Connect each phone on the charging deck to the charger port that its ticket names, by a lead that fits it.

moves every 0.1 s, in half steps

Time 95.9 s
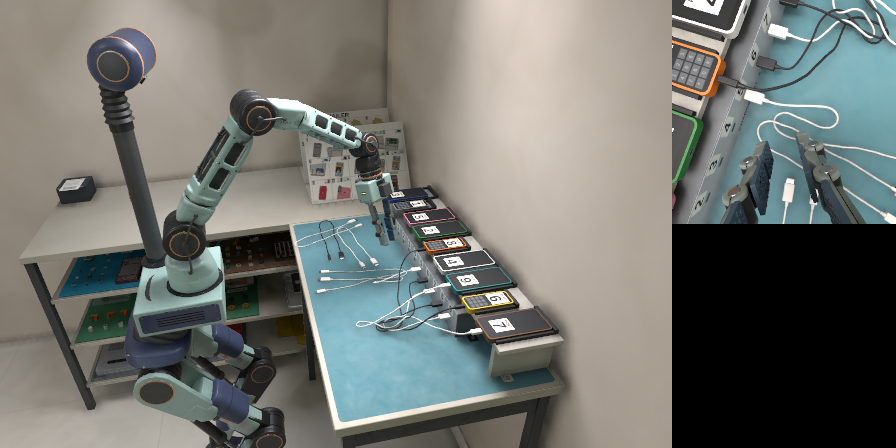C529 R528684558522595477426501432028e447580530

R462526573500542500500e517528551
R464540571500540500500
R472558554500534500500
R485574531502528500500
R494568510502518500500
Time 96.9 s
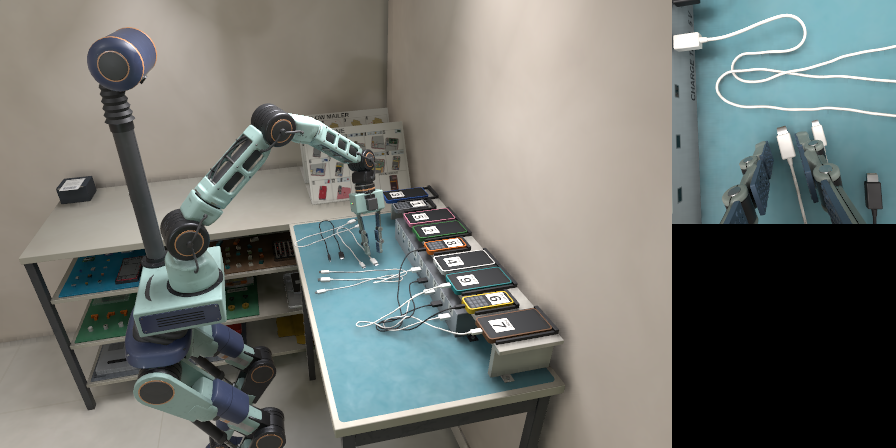C529 R520704574511595470406500465028e455593546

hold
R500506500
R500514500
R500526500
R500534500
R500532500
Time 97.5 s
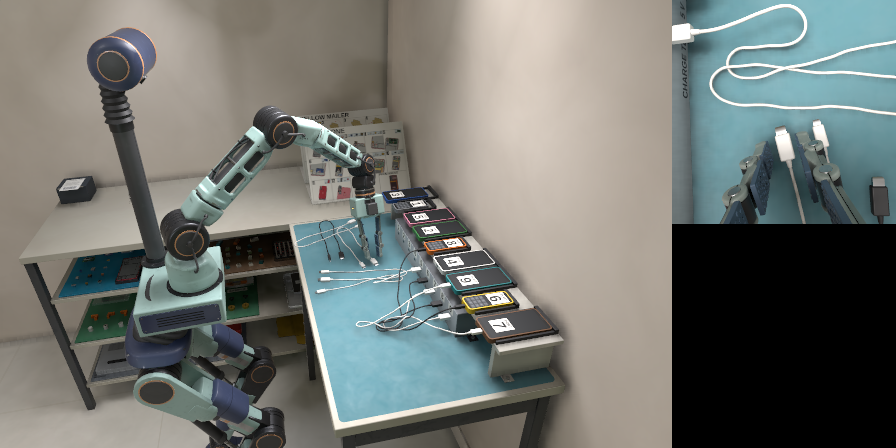C529 R520709574511595470406500465028e456595547

R500520500500500498500
R500510500
hold
hold
R500498500500500500472
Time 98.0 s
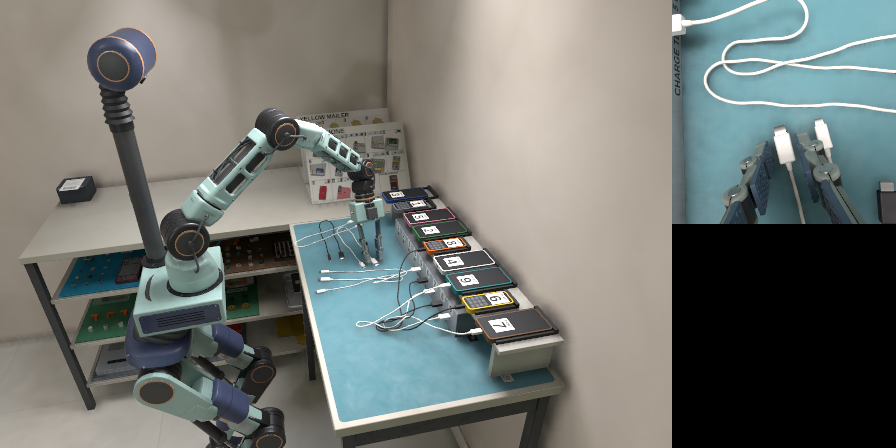C529 R520712574512595470406501465028e457596548

hold
R500500500
hold
hold
hold
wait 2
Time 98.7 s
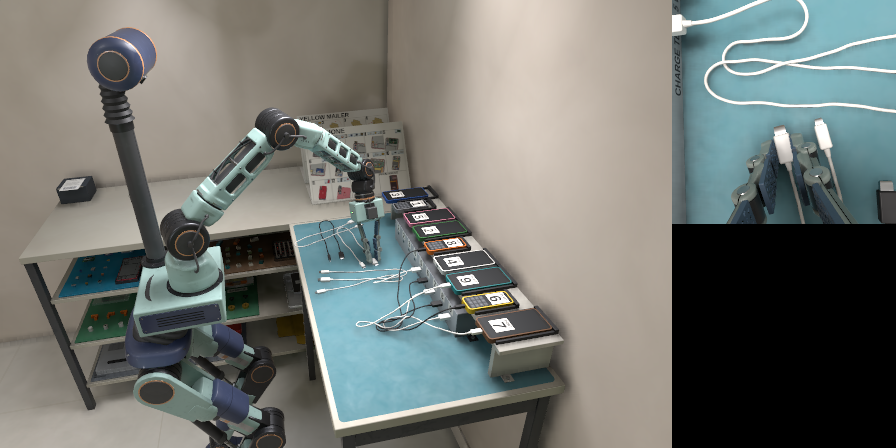C529 R520712574512595470406501465016e457596548

R500484500
R500466498500496500500
R501448498500482500500
R505440497500466500500
R512446489500448500500e477458456
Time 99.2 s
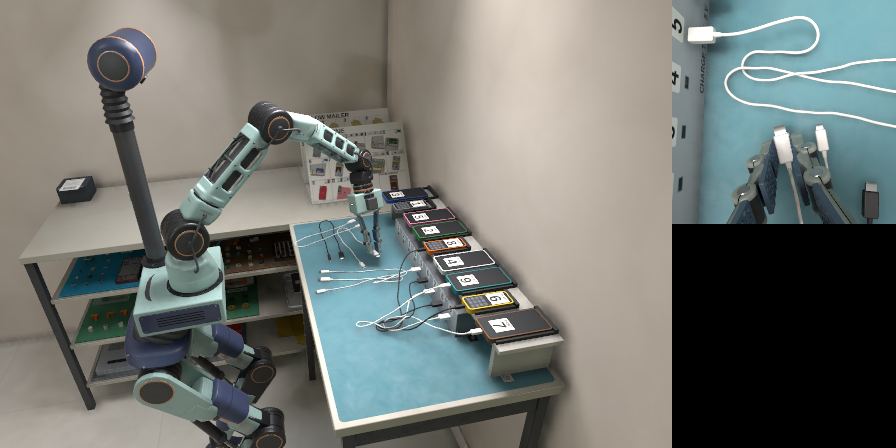C529 R520702573516595472412501452016e452590544

R518460481498436500500e481462449
R524478473498432500500
R528494470500432500500
R530506470500430500500
R530512470500430500500
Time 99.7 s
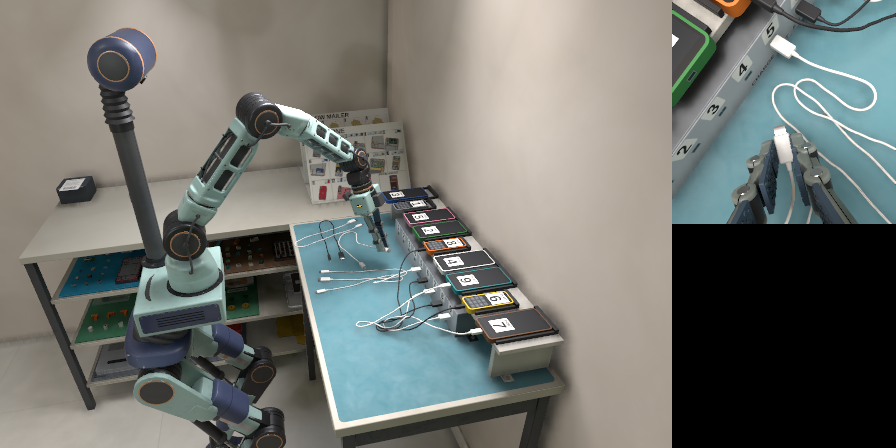C529 R527697566531594487458501409016e449582530

R530514470500430500500
R532516470500434500500
R538518470500440500500
R545518472500450500500
R544514485500470500500e534528454
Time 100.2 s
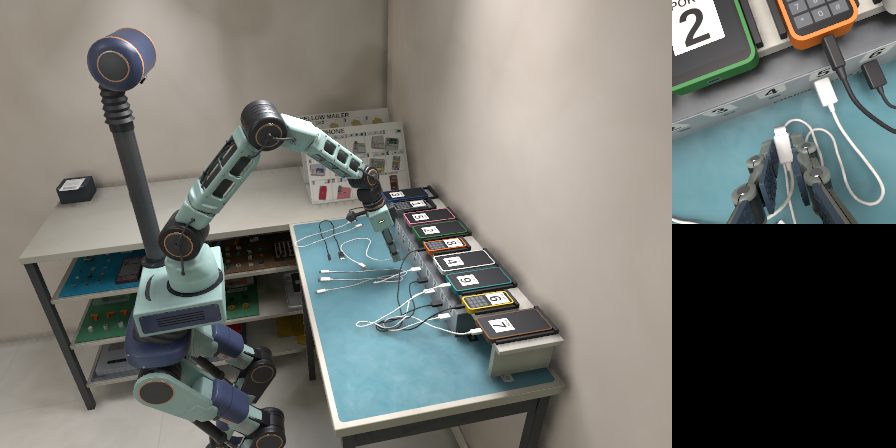C529 R537701558534594506515501401016e455584514

R534508498
R519504501
hold
R500498500
hold
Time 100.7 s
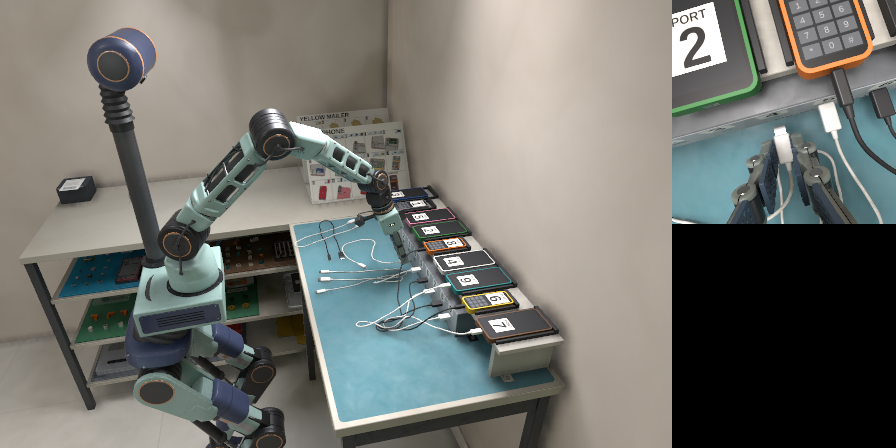C529 R542702558533594507519501402016e459588512

R502500501
R507500502
R511500501500498500500
R513500503
R513500503
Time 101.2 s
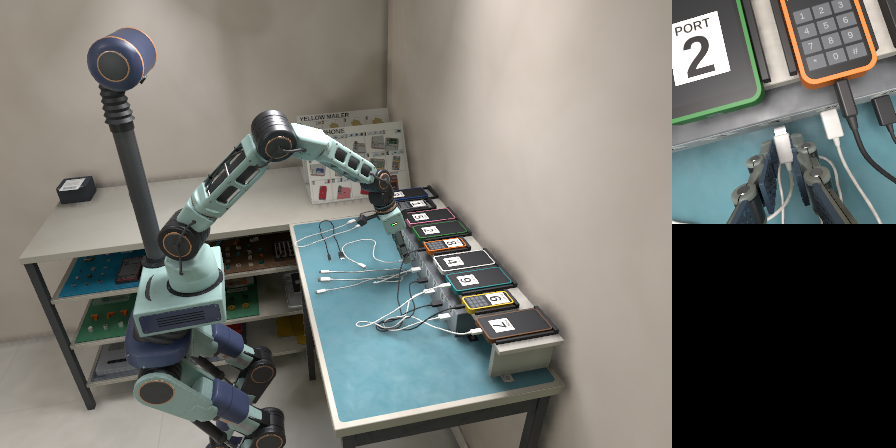C529 R544702559533594507520501402016e460589512

R513500503
R513500503
R516500504
R519500503
R524500504
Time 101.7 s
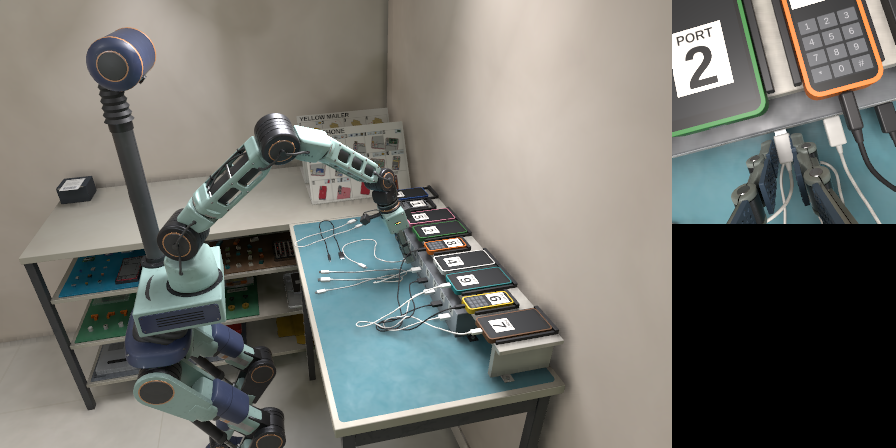C529 R546702559532595507520500402016e462591512

R526500504
R522500505
hold
R515500502
R506500500
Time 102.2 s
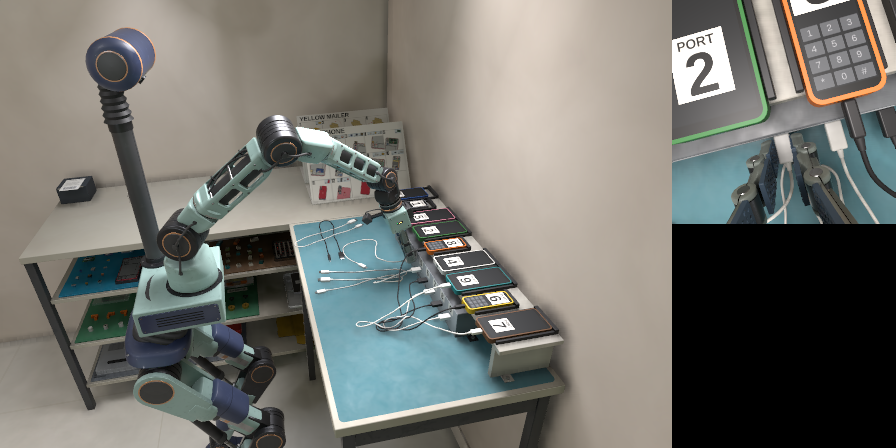C529 R547702559531595507520500402016e463592512

R502500500
R498500499
hold
hold
hold
hold
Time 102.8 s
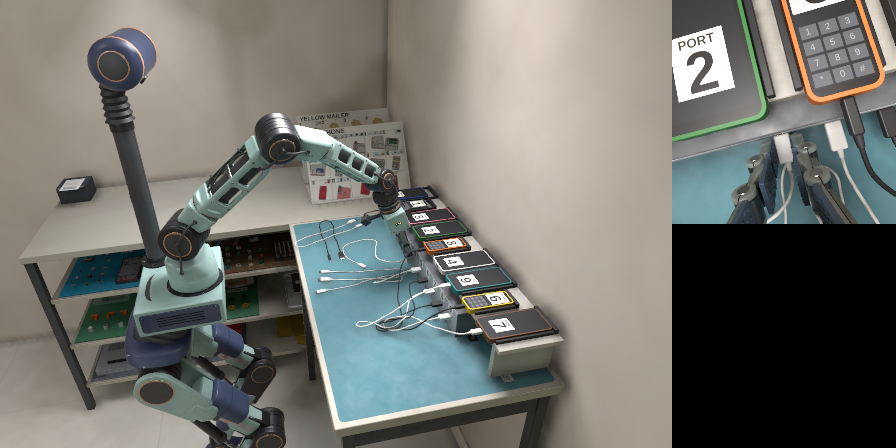C529 R547702559533594508520501402016e461590512

R498498500500500500512
hold
hold
hold
R498494499
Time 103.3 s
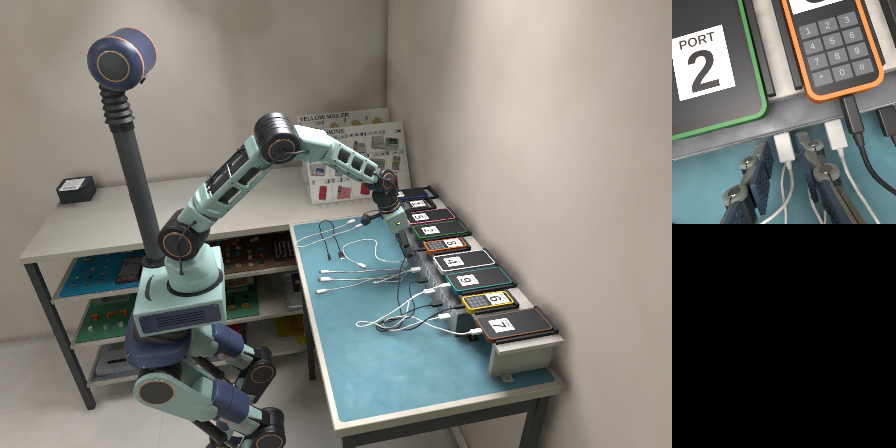C529 R546702559533594508520501402028e461590512

R493478498
R478464501500504500500
R454456507500514500500
R437466513500528500500
R432486517500546502500
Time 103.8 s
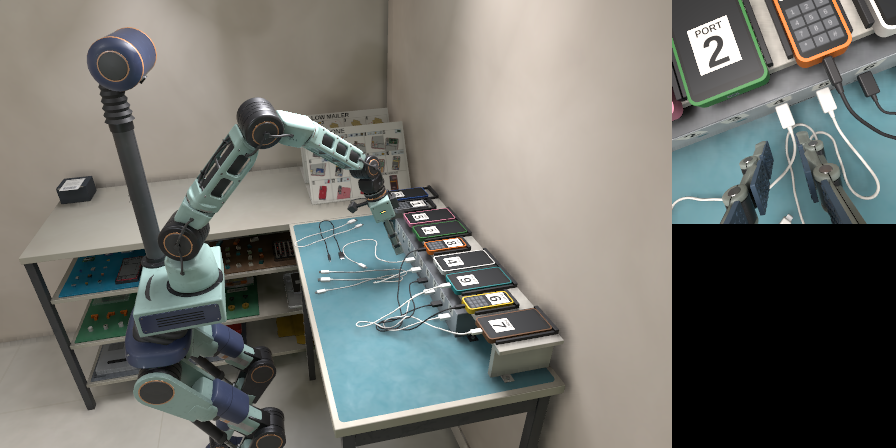C529 R535693561534594503505501400028e452582515

R434506518500560502500e468482555
R439512519499566502500
R440514517499566502500
R441516519500566502500
R441518519500562502500
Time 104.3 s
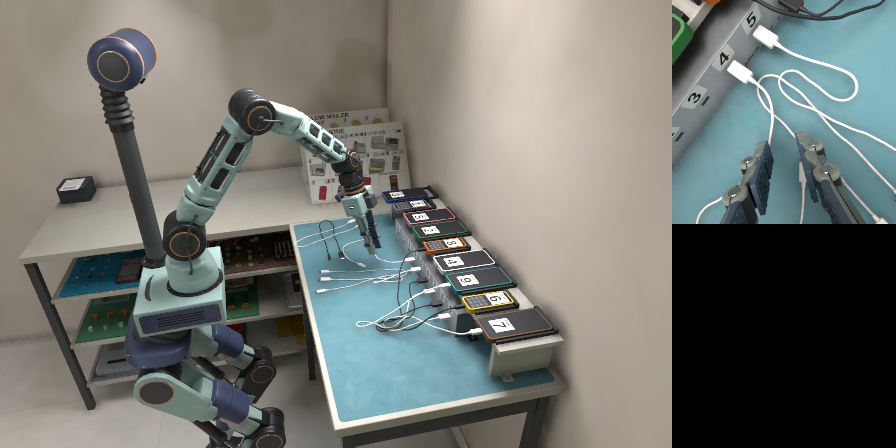C529 R518697566528595484447501415028e445579530

R439524519500556502500
R452528514500540502500
R471532509500518500500
R488526503500504500500
hold
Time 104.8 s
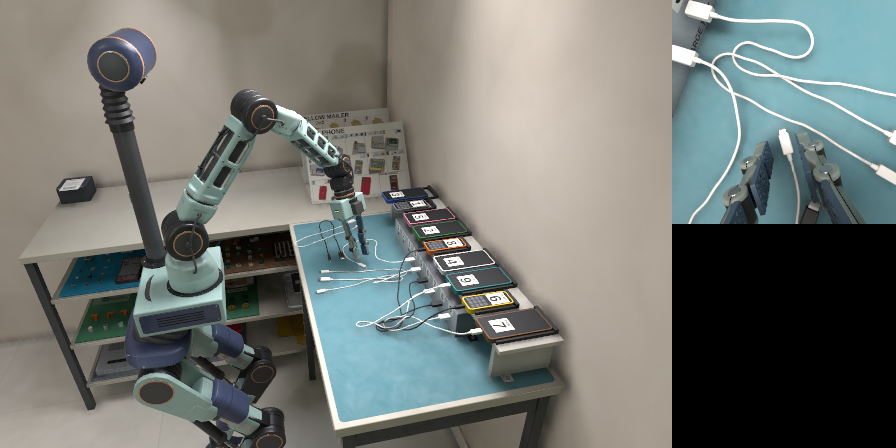C529 R509704568523595478428501430028e445581538

hold
hold
R502506500500500500496
R500516500500498498500
R500528502
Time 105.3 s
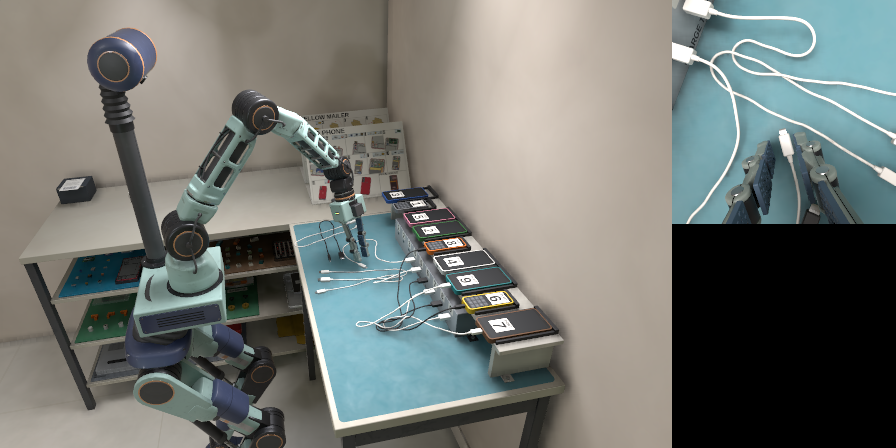C529 R509707568523595478429501430024e445582538

R498534500498498499500
R500530500
R500520500500498500500
R500510500
hold
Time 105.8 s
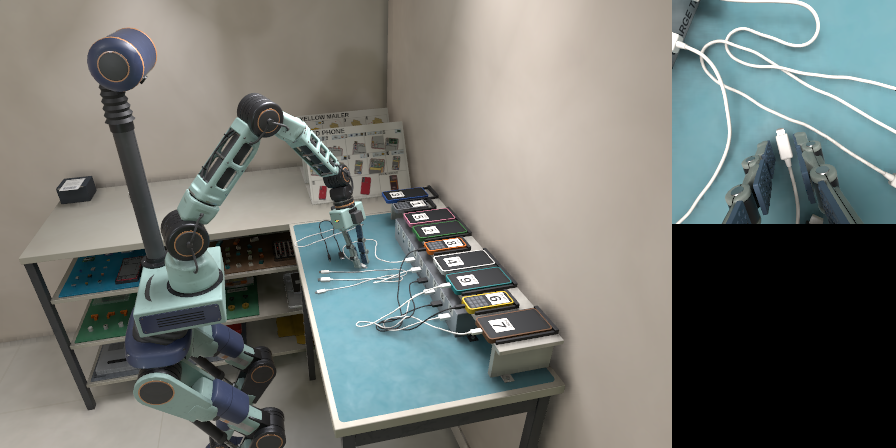C529 R509712569524594477430501429024e448585541

hold
R500498500500500500476
hold
hold
hold
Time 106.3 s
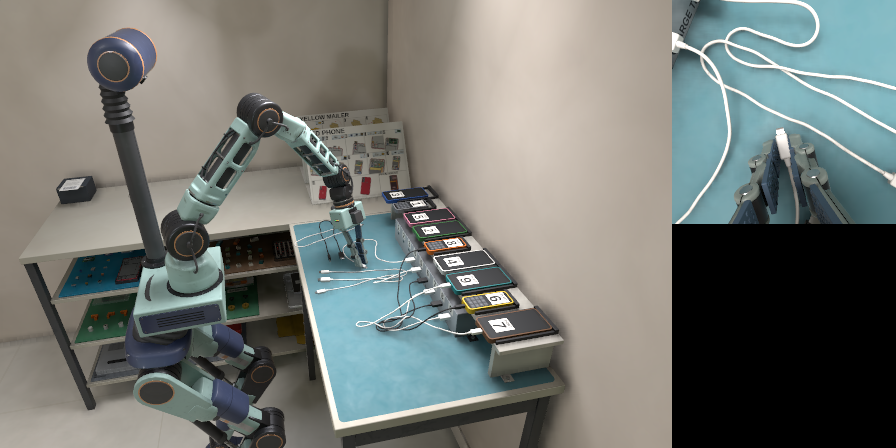C529 R509712569524594477430501429012e448584541

hold
hold
R500484500e499494488
R501466498500498500500
R511442485500492500500
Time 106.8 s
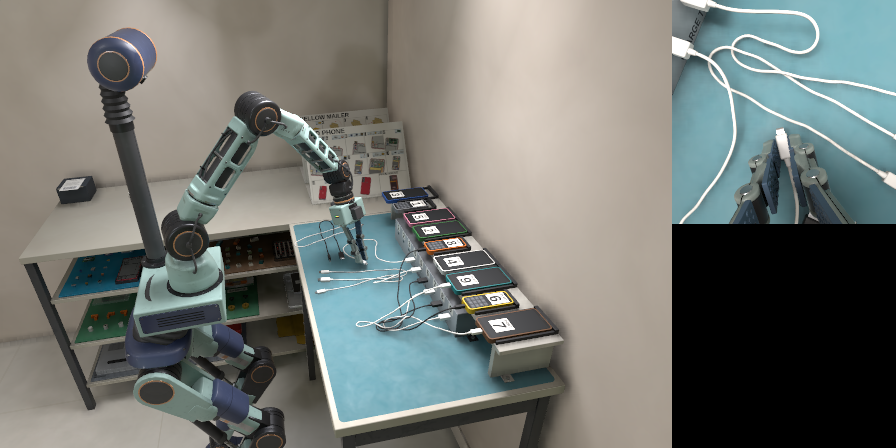C529 R510707568524594478431501428012e447583539

R523428468500484500500
R536430448500472500500
R547444431500464500500
R552456425500460500500
R551460423500458500500
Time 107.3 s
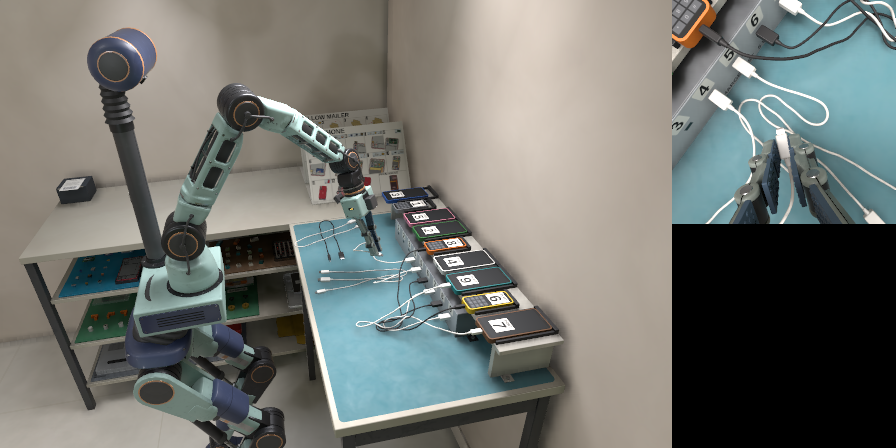C529 R521691552531594486456501410012e440575524

R550462426498456500500
R552462427498454500500
R552462427500454500500
R552464425500454500500e503502429
R555466423500456498500e510510425
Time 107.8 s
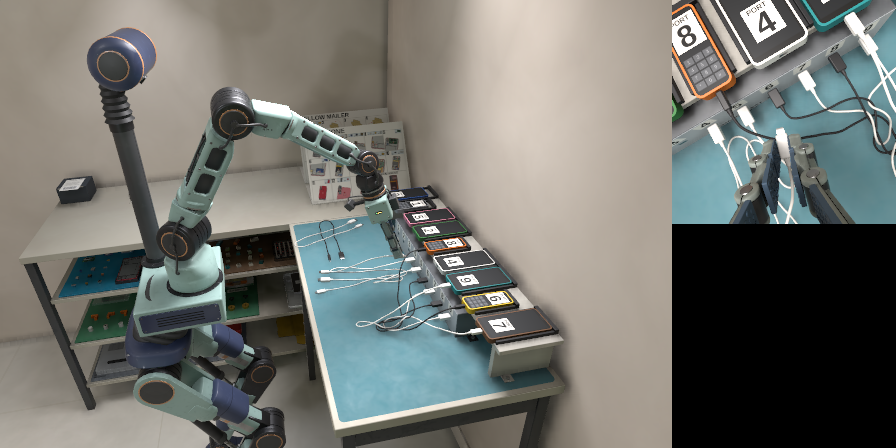C529 R536680531534594500497501400012e439573507

R558478428500460498500e522522433
R563512454500468500500e543536448
R563542480500476500500
R555540497498486499500
R538518505
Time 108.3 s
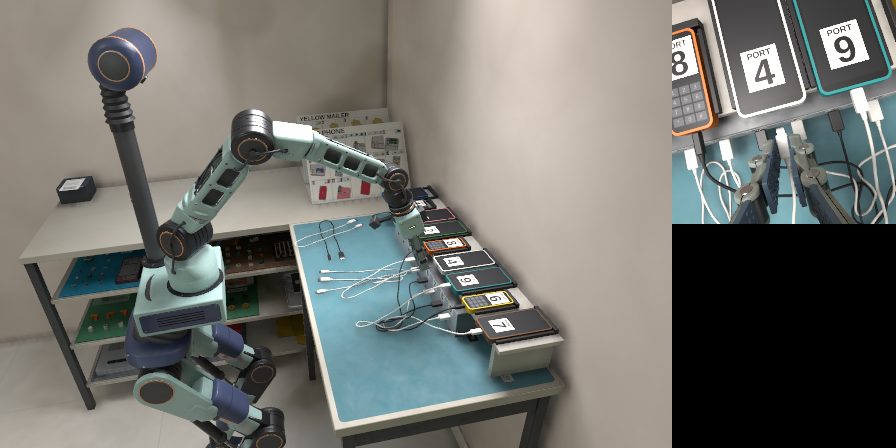C529 R552685523533594508520501402012e451583494

R518504506
hold
hold
R500500500
R502500501
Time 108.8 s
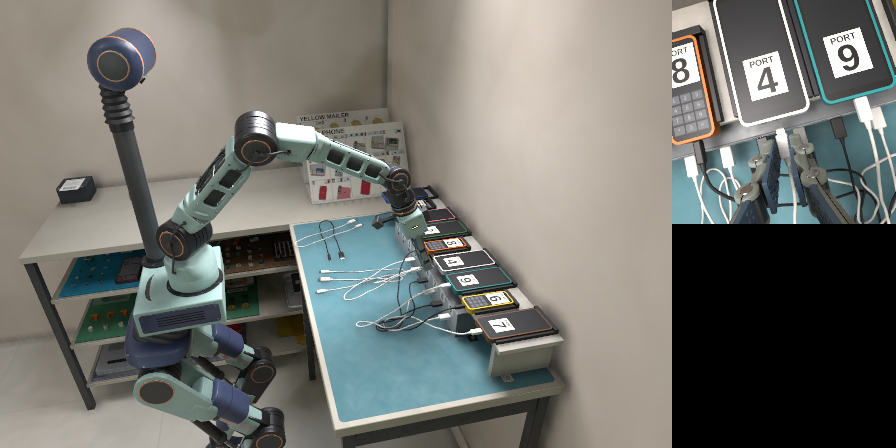C529 R553685523534594507519500402012e452584495

R507500502
R509500502
R511500501
R511500503
R513498503
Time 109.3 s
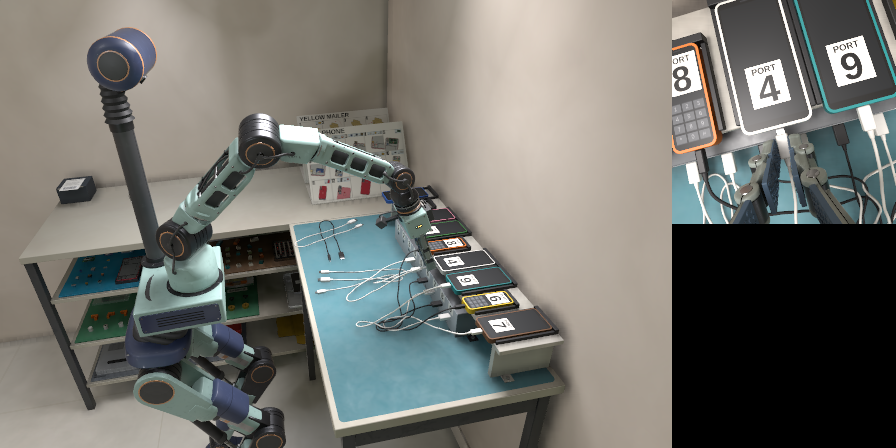C529 R556685524533594507519501402012e454586495

R513500503
R513500503502498500500
R517500502
R517500504
R517500504
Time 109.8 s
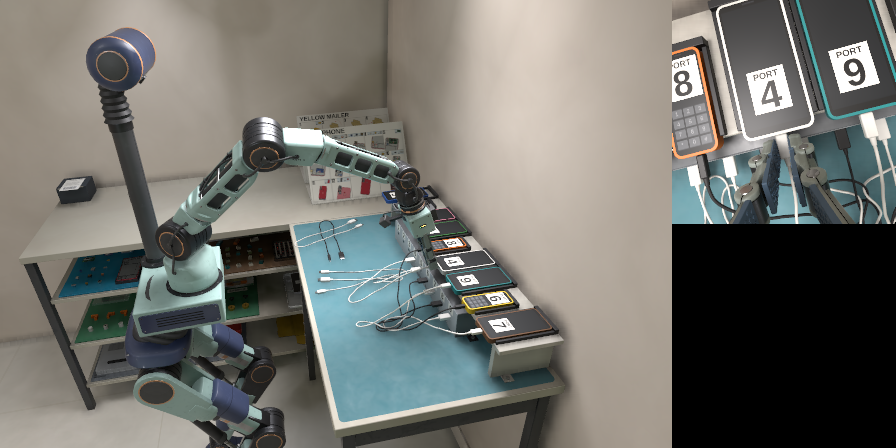C529 R557685524532595508520501402012e457588495

R520500505
hold
R513500503
R507500502
R502500501
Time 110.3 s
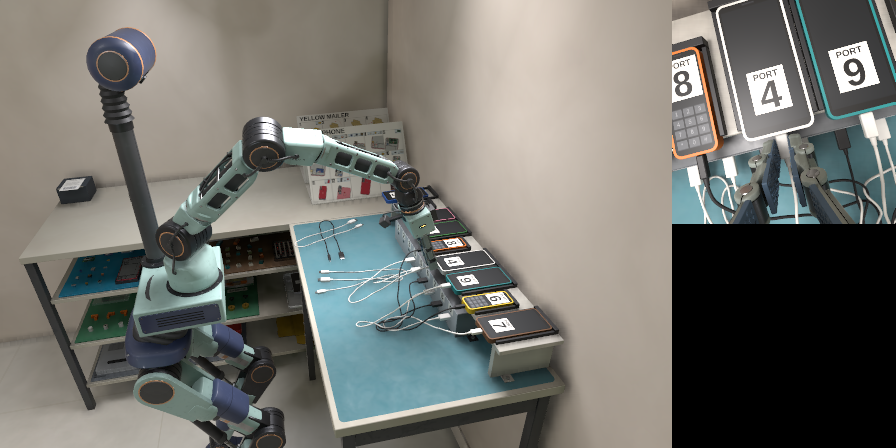C529 R557685524532594508520501402012e456588495

hold
R502498501
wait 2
R502498501500500498516
hold
R500500500
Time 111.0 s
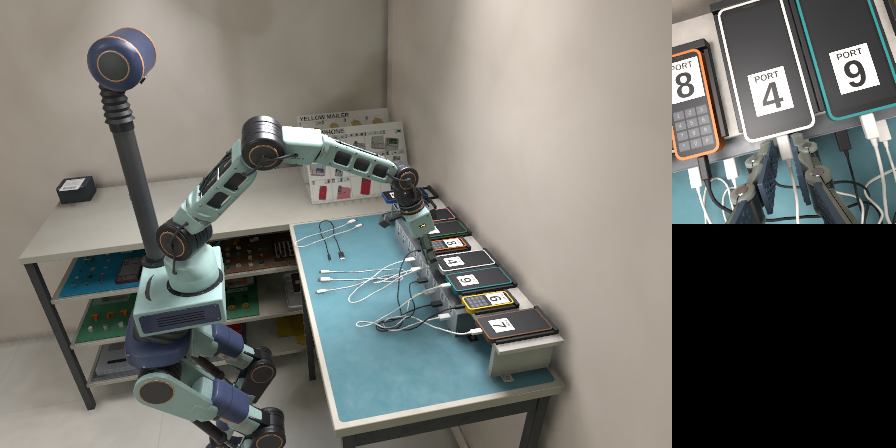C529 R557685525533594508520501402023e456587496

hold
R498494499
R493480498500500502500
R482466509
R467454533500498502500
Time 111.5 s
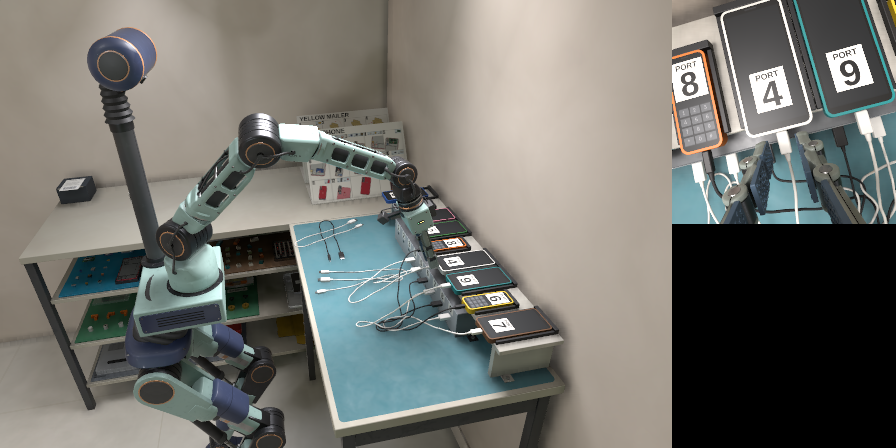C529 R555681525533594508520501402028e453585496

R454464565500494500500
R454490590500492500500
R456510604500490500500
R457518608500488500500e496494534
R455520610500486500500
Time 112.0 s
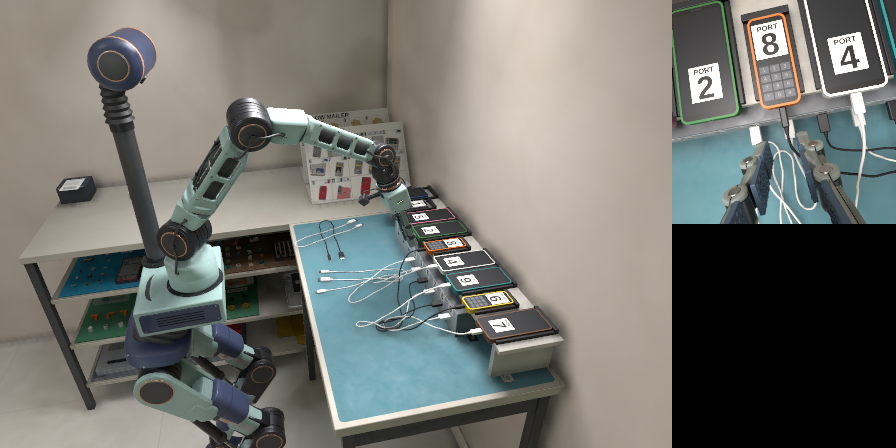C529 R543678549532594510528501404028e448579505

R456520606500486500500
R456520606500486500500
R458518605502484500500
R457520608502484501500
R458520605500484500500
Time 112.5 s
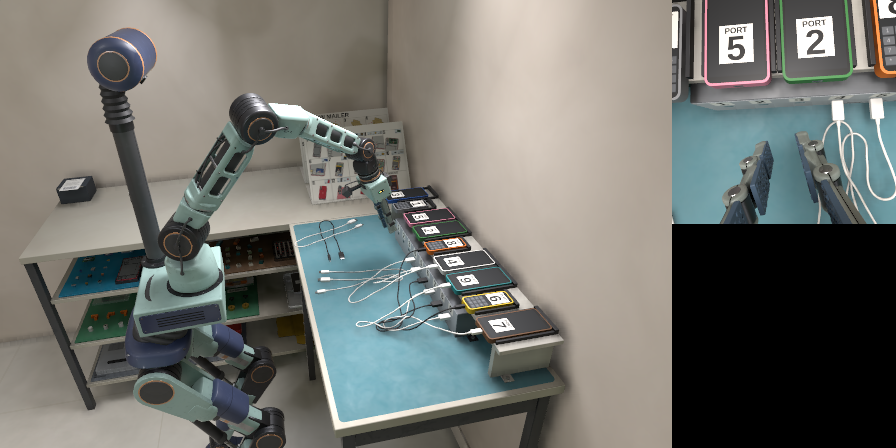C529 R531684578531594515541501409028e449580516

R457520608500484500500e514514542
R457520608502484500500
R458520603502484500500
R455520608502484500500
R456520606500488500500
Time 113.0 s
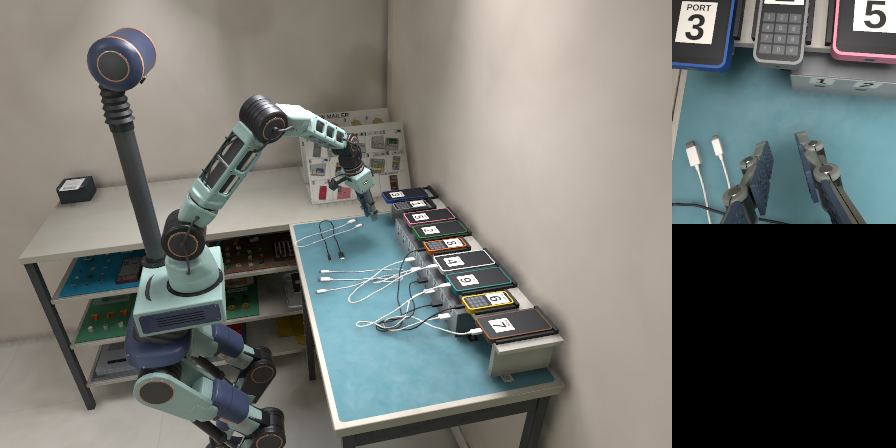C529 R518689607528594519554501416028e452584530

R458522605500488500500
R460532596502488500500
R468550578502492500500
R480554552502494500500e514534540
R491544523e513524519
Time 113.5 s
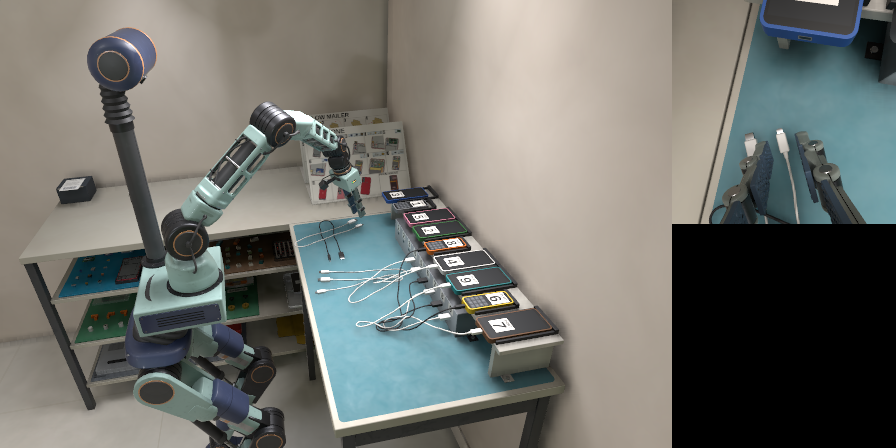C529 R509700630526594522561501421028e455593546

R499528502e508512506
R500512498e502504501
R500502500500500500500e502500500
hold
hold
